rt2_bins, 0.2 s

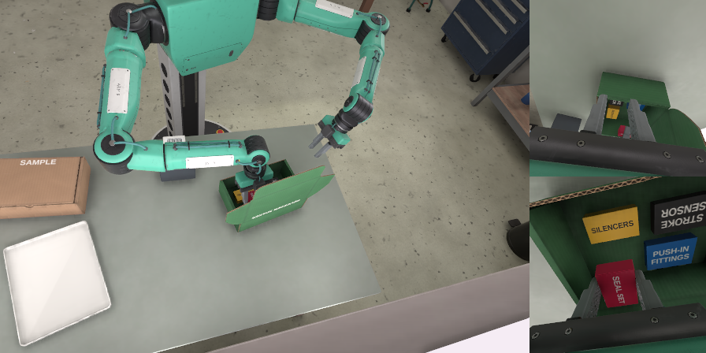R 632 -111 89, 25 -4 -97, 14 99 -1, 46. L 600 161 152, -5 -46 -88, 99 -12 1, 30. Base. Camera 976 -491 1058, -35 40 -85, 54 82 17

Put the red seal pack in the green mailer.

0 130 127 100 128 128 128 153 128 128 128 128 128 128 185 128 128 128
